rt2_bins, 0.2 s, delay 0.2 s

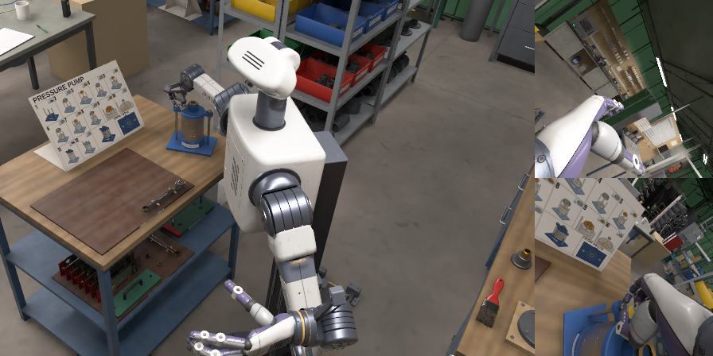R 135 -804 174, -8 -5 -100, 41 -91 1, 5, tips 15 33 106, 18 61 108, 6 45 63, -10 41 56, -22 42 51. L 290 478 592, 74 -65 16, -66 -75 3, 96, tips 15 12 123, 21 -106 124, 4 -106 125, -13 -107 122, -28 -104 102. Base. Camera 437 986 1324, -29 -72 -63, -95 29 11

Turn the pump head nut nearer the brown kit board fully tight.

0 128 128 128 127 128 122 255 128 128 128 128 128 128 128 128 128 128 128 128 128 128 128 128 128 128 128 128 128 0 128 128 128 128 128 128 128 128 128 128 128 128 128 128 128 128 128 128
